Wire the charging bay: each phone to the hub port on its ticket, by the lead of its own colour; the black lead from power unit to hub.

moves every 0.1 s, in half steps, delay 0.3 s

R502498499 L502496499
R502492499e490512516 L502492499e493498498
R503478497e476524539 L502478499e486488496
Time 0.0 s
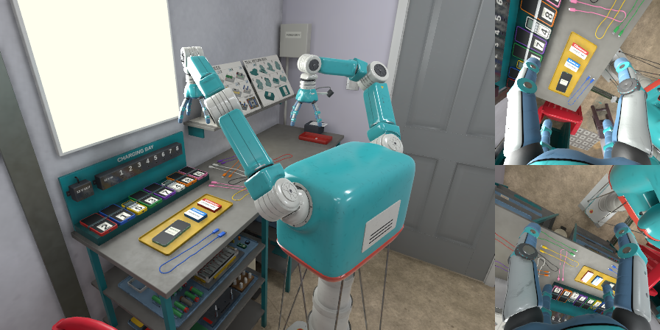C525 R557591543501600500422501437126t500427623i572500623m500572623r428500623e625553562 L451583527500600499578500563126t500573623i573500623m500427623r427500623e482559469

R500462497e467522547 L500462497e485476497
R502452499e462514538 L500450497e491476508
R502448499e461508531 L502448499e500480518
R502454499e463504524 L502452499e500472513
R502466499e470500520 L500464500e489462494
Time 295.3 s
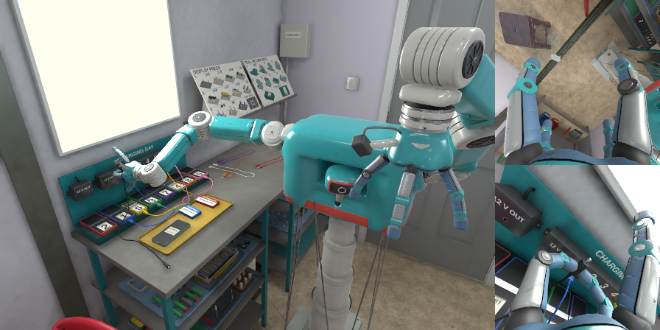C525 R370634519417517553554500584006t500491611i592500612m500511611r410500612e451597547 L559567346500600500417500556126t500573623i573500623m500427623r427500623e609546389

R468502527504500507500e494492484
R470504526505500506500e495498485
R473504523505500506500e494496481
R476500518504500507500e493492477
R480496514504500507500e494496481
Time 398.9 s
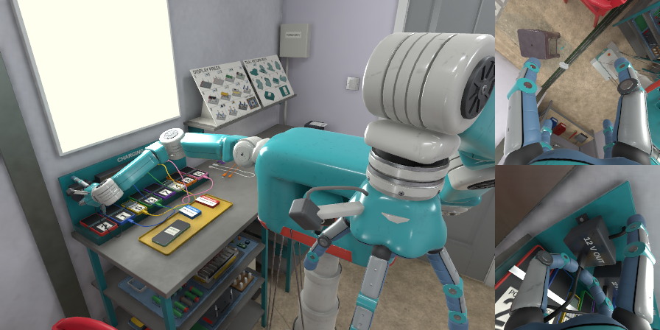C525 R346649495430542558552475581006t500492610i586500616m500511610r414500616e429605516 L534568307500600501417499556126t500573623i573500623m500427623r427500623e583546350

Rt500517487m500475479r501500501
R501498502500500500500t500517486i499500501m500475478
Rt500517485m500474476r502500501
Rt500518483i498500501m500474474
hold
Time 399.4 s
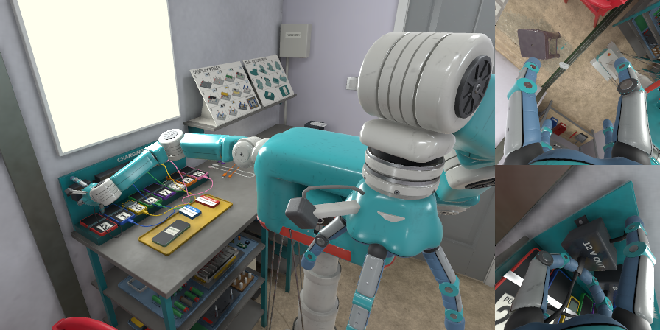C525 R345649496430541558553475581006t500492612i584500617m500511612r416500617e429605516 L533568308500600500417500556126t500573623i573500623m500427623r427500623e583546350

R501498502m500473473r501500501
Rt500519482i499500501m500472472
hold
Rt500520481i499500501m500471470r502500501
Rt500520480m500471469
R498498504t500517483i501500499m500474473r499500499
R497498508t500508491i507500495m500484486r492500495
R495498510t500497498i511500493m500499497r488500492
Rt500494499i511500492m500504499r488500491
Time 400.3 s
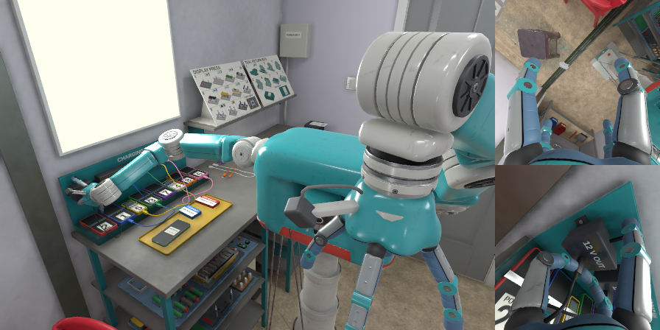C525 R345649496430541558553475581006t500492612i581500619m500511612r419500619e429605516 L533567308500600500417500556126t500573623i573500623m500427623r427500623e583546350

Rt500494501i509500493m500506501r491500493
Rt500495501
R507494496t500498501m500502501
R512490492497500500500
R521484487493502501500t500501500i501500499
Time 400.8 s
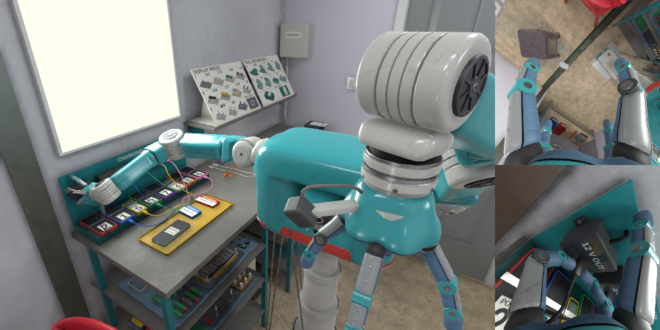C525 R344650497430541558553475581013t500486611i593500611m500513611r406500611e429605516 L533567308500600500417500556126t500573623i573500623m500427623r427500623e583546350

R531476481484502500500
R543468473473502499500
R555464466462504496500
R567468458459504483500
R576472450458502470500
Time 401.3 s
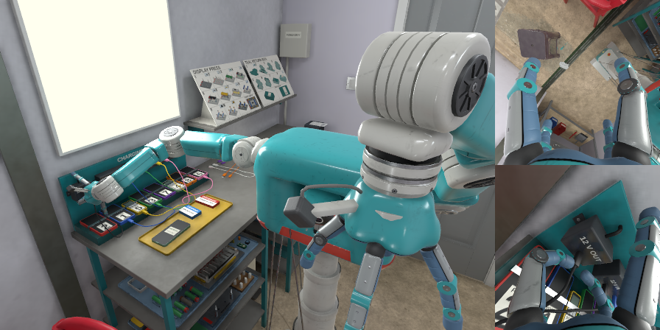C525 R348647494430545556553480582017t500485611i596500609m500515611r404500608e430602518 L533567308500600500417500556126t500573623i573500623m500427623r427500623e583546350

R583480447462496459500
R584490444467488452500
R582502445471476451500
R576514450477464454500
R570524458482452458500
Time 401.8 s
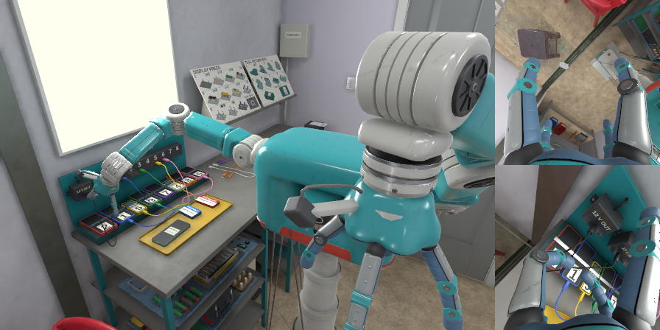C525 R367640482444575536553499585017t500485611i596500608m500515611r404500609e435578521 L533567308500600500417500556126t500573623i573500623m500427623r427500623e583546350

R565532462488444458500
R562534462492442460500
R558532463496444461500
R548524470500454469500
R536518480502466477500
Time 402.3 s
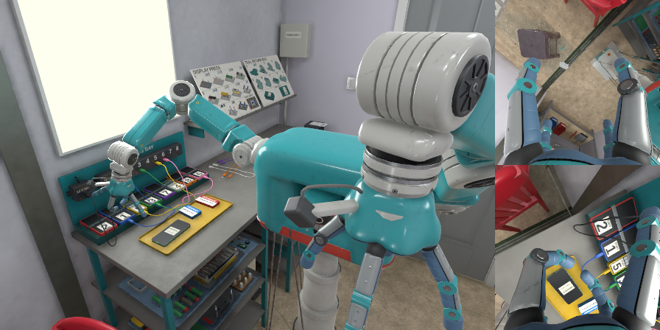C525 R389646468475597505518499598017t500485611i596500608m500515611r404500609e441562517 L533567308500600500417500556126t500573623i573500623m500427623r427500623e583546350

R522510489502480487500
R509502495500492494500
hold
R500496503
hold
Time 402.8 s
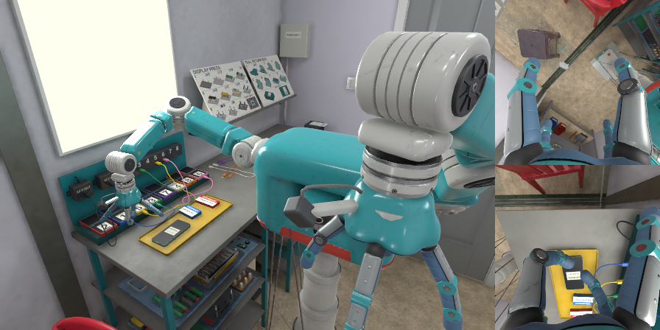C525 R401653460499600500480500598017t500485611i596500608m500515611r404500609e435576520 L533567308500600500417500556126t500573623i573500623m500427623r427500623e583546350

hold
B498500500
B493500500
B486500500
B479500500
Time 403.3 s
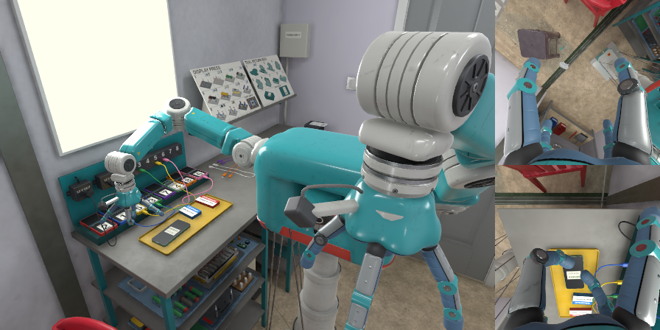C525 R401653460500600500480500598017t500485611i596500608m500515611r404500609e435576520 L533567308500600500417500556126t500573623i573500623m500427623r427500623e583546350

B473500500
B466500500
R501498502 B460500500
B454500500
B448500499
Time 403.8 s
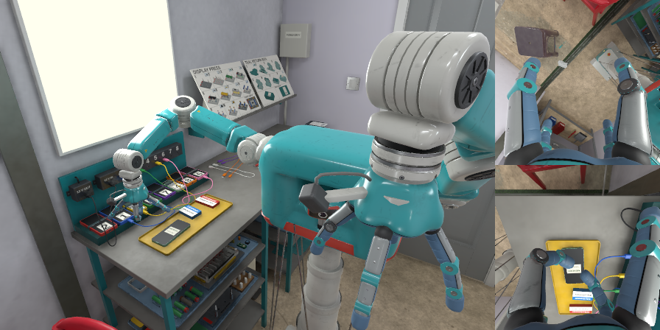C525 R406653468500600500480500598017t500485611i596500608m500515611r404500609e440576528 L538567315500600500417500556126t500573623i573500623m500427623r427500623e588546358

B444500499
B440500499
B436500499
B433500499
B430500499
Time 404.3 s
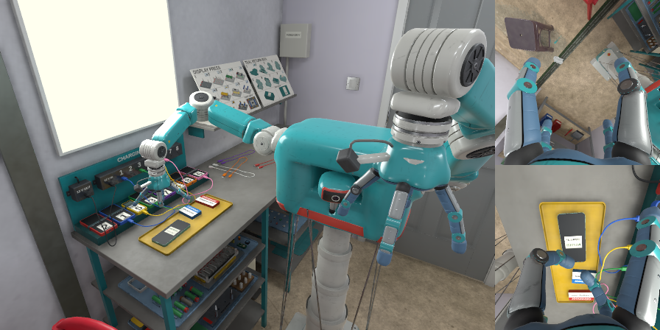C525 R421653490500600500480500598017t500485611i596500608m500515611r404500609e455576549 L553567337500600500417500556126t500573623i573500623m500427623r427500623e603546379

B431500499
B429500499
B428500499
B429501499
B431501499
